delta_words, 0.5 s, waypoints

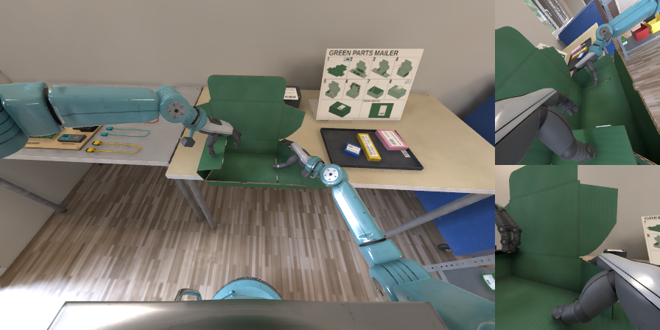R 116 492 431, -73 63 27, 2 -38 93, 68, tips 26 7 124, 20 90 125, 4 89 125. L -79 411 390, -1 100 1, -87 0 -48, 72, tips 13 -9 125, 20 -94 125, 4 -97 125. Base. Head 0 52. Camera 1316, 0 79 62, 100 0 0

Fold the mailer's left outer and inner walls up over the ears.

R left 1 down 2 away 1 tipaway 0 close 2t489500500i501497501m500500500 L right 30 down 13 away 4 tipaway 1 ccw 9 open 1t503506500i502504500m500507500 B500500500
